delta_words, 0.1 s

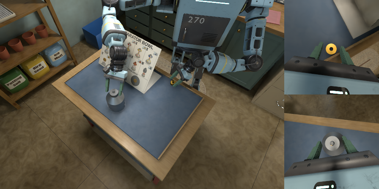R -155 750 527, -18 83 -53, -95 -1 31, 66. L 201 865 686, -56 82 -12, -21 0 98, 55. Base. Camera 903, 0 83 56, 100 0 0

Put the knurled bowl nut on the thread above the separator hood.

R up 34 open 1 L right 0 close 37 B500500500
